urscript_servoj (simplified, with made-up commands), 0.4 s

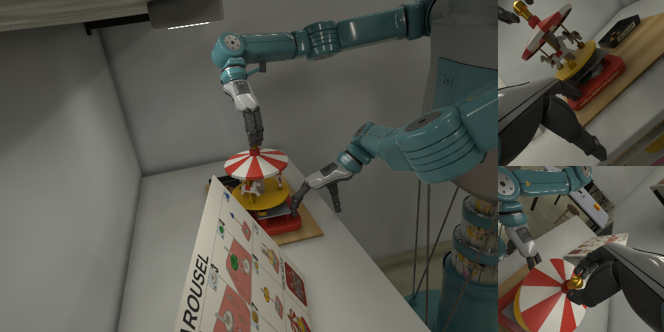R joints 88 14 -70 43 107 -83 -70, 584 -80 1043, 0 1 -100, -13 99 1, 31, tips 15 24 124, 24 69 125, 6 70 125. L joints 70 3 -109 93 17 -86 110, 447 -39 836, 16 1 -99, -98 -6 -17, 96, tips 15 12 123, 24 -106 124, 6 -106 125. Torso joints 346. Base. Camera 624 678 1338, -3 -90 -44, -99 9 -13
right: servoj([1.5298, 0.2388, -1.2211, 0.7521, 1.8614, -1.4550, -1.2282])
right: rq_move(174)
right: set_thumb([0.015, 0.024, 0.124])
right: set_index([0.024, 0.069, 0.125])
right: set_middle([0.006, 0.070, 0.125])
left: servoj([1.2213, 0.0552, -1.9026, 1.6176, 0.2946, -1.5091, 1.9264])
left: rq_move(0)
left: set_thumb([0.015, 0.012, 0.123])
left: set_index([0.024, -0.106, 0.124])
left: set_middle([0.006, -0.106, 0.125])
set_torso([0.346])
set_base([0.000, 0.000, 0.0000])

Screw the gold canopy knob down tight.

right: servoj([1.5161, 0.3264, -1.2593, 0.9273, 1.8358, -1.3276, -1.0059])
right: rq_move(239)
right: set_thumb([0.015, 0.032, 0.124])
right: set_index([0.024, 0.062, 0.125])
right: set_middle([0.006, 0.065, 0.125])
left: servoj([1.2162, 0.0545, -1.9016, 1.6069, 0.3038, -1.4963, 1.9220])
left: set_index([0.024, -0.106, 0.125])
left: set_middle([0.006, -0.101, 0.127])
set_torso([0.347])
set_base([0.000, 0.000, -0.0002])
